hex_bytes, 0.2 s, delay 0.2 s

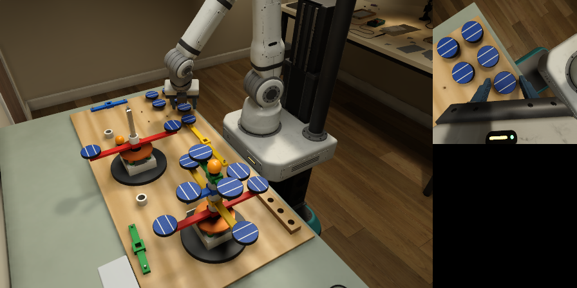R -113 623 997, -2 91 41, 100 0 3, 62. Camera 1508, 0 63 78, 100 0 0

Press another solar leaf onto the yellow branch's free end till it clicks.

7FA7FE809800800800703
